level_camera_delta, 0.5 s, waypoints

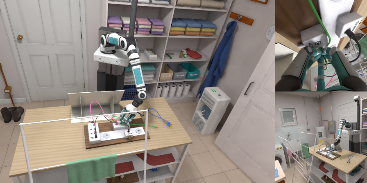R 12 1015 1033, -50 79 -37, -63 -62 -47, 12, tips 0 -10 145, 9 -1 144, 9 13 147, -10 13 147, -9 -2 145. Base. Camera 1096, 7 57 82, 99 -12 0

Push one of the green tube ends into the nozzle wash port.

R501503500502500499525t500485502i515494502m506507500r495509500l486494502 B500500500
